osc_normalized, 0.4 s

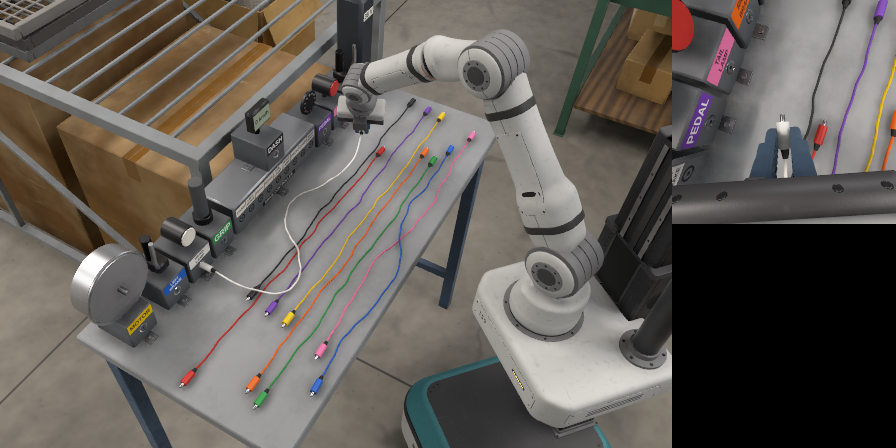R 260 -582 920, -18 -38 -91, -90 44 0, 12. Base. Camera 711 588 1956, -21 -63 -75, -95 31 0

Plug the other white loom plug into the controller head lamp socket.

[0.238, 0.159, 0.047, -0.006, 0.002, 0.425, 1.00, 0.000, 0.000, 0.000]
